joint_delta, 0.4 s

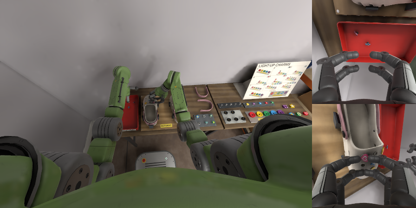R joints -6 9 26 75 161 136 61, 517 -24 101, -5 50 -87, 11 86 49, 13, tips 18 -14 131, 18 15 130, -18 6 131, -18 -6 131. L joints -6 -3 76 27 35 -124 48, 548 181 114, 0 14 -99, -100 1 0, 22, tips 19 19 131, 18 -19 130, -18 -19 131, -18 19 131. Torso joints 758. Base. Head -5 60. Camera 99 -7 778, 50 -4 -87, -9 -100 0

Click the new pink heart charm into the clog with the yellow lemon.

R494499491500511481514487t500518488i504473482m500476480r500525480 L501502498499500500499500t500500500i500500500m500500500r500500500 B500500500 E501500
